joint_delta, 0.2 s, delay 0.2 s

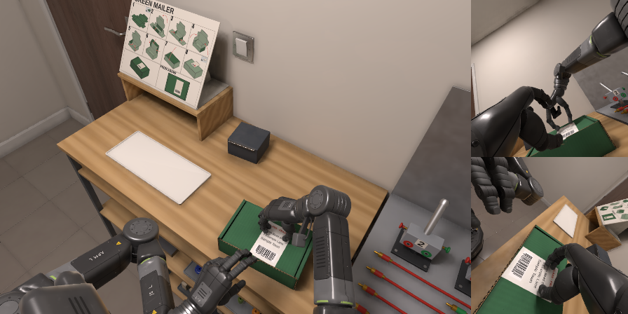R joints 111 15 -79 49 118 -85 -59, 632 -40 909, 0 -1 -100, -10 99 -1, 39, tips 15 19 124, 23 74 125, 6 73 125, -10 40 66, -21 39 59. L joints 84 7 -85 130 -32 -113 76, 477 -56 957, 88 -14 -45, -46 -6 -88, 62, tips 15 -8 124, 23 -85 125, 6 -86 126, -10 -40 66, -21 -39 59. Torso joints 131. Base. Camera 212 -245 1686, 53 44 -73, 64 -77 0

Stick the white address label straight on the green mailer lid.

R484577497663497544574501t500500500i500500500m500501500r500500500l500500500 L499500500499500501501501t500500500i500499500m500500500r500500500l500500500 B500500500
